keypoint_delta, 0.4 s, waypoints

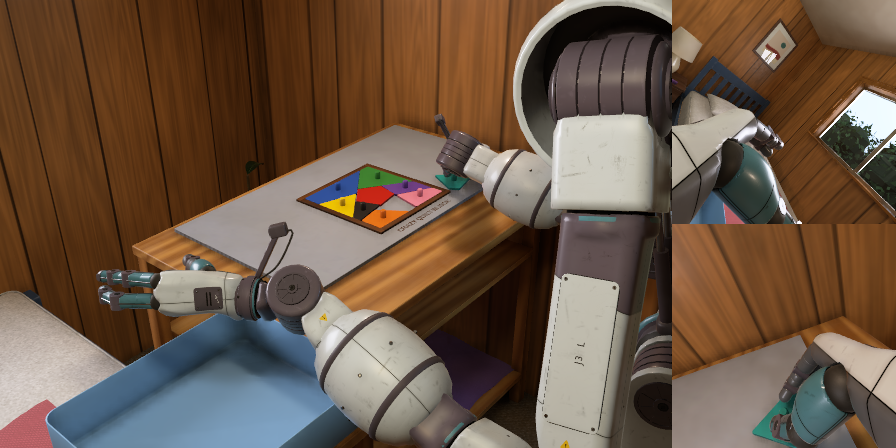R 270 819 1767, -34 66 67, 91 5 41, 8, tips 22 37 153, 23 78 155, 9 54 93. L -310 627 1019, -66 18 73, 75 16 64, 119, tips 21 14 152, 30 -130 154, 6 -130 154. Base. Camera 865, -2 48 88, 100 4 0

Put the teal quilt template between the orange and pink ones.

R500510500508499504493499497t500506500i501491500m500500500 L500500500500499500500499500 B500500500
